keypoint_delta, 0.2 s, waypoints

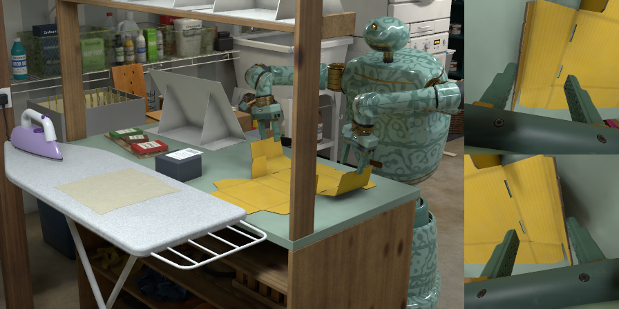R 136 692 2303, 16 97 -19, -60 24 76, 60. L 376 690 2005, -15 97 20, -61 -25 76, 60. Base. Camera 1614, 0 31 95, 100 0 0

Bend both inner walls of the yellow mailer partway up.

R515484480499499502504498495 L484484519503500499497499506 B500500500
